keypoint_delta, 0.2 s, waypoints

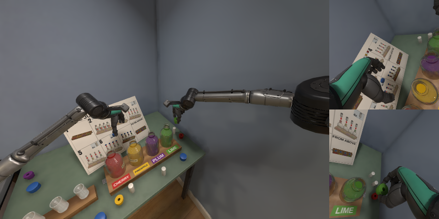R 73 405 516, 1 100 0, -25 0 97, 15, tips 13 25 124, 18 66 126, 6 44 64, -10 41 57, -22 41 51. L -225 373 413, 0 100 2, 2 2 -100, 76, tips 15 -1 124, 20 -92 126, 4 -93 125, -13 -92 121, -28 -94 107. Base. Head -4 29. Camera 595, 0 55 84, 100 0 0

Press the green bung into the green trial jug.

R465472487498501515501501486t506528490i502471488m500501499r499500499l500501499 L449497486510501497490501504t500500500i500500500m500500500r500500500l500500500 B500500500
